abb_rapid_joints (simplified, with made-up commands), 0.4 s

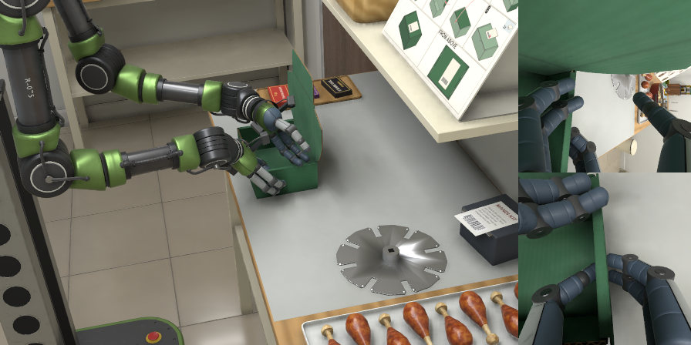R joints -10 -11 98 45 -50 66, 527 -95 33, 67 0 -74, 0 -100 0, 4, tips 0 -12 144, 12 9 144, -12 10 146. L joints -20 7 76 103 -48 55, 588 -110 114, 53 -65 -54, -1 -64 77, 65, tips 0 44 145, 12 -43 146, -12 -33 145. Torso joints 747. Base. Camera 289 -1529 996, 11 84 -54, 98 -18 -7
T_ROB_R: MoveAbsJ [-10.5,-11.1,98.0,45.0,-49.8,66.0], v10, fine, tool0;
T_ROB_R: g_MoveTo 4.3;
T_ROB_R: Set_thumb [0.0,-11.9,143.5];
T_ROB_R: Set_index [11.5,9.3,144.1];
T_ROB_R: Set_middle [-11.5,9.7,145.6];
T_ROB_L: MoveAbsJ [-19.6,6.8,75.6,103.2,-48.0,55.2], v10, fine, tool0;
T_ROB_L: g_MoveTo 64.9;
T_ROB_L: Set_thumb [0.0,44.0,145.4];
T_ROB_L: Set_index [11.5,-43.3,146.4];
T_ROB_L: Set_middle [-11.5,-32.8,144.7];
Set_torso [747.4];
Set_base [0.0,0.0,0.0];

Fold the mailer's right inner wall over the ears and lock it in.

T_ROB_R: MoveAbsJ [-10.0,-11.1,98.6,45.1,-50.5,66.0], v10, fine, tool0;
T_ROB_R: g_MoveTo 0.1;
T_ROB_R: Set_thumb [0.0,-11.6,143.5];
T_ROB_R: Set_index [11.5,8.7,143.6];
T_ROB_R: Set_middle [-11.5,9.5,145.6];
T_ROB_L: MoveAbsJ [-19.6,7.8,70.6,107.2,-49.5,50.0], v50, fine, tool0;
T_ROB_L: g_MoveTo 90.8;
T_ROB_L: Set_thumb [0.0,44.2,144.6];
T_ROB_L: Set_index [11.5,-42.9,146.4];
T_ROB_L: Set_middle [-11.5,-85.7,136.0];
Set_torso [746.4];
